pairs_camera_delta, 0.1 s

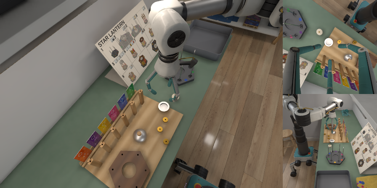R 99 -8 627, 9 53 85, -51 75 -42, 69, tips 0 -41 199, 35 20 199, -35 20 199. Base. Camera 706, -8 -52 -85

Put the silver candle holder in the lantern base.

position x=+6 y=+17 z=+38 rotation rx=+0.1 ry=-0.1 rz=+0.1 grip=-2 thumb thumb_x=+0 thumb_y=+0 thumb_z=+1 index index_x=+0 index_y=-1 index_z=+1 middle middle_x=+0 middle_y=-1 middle_z=+1
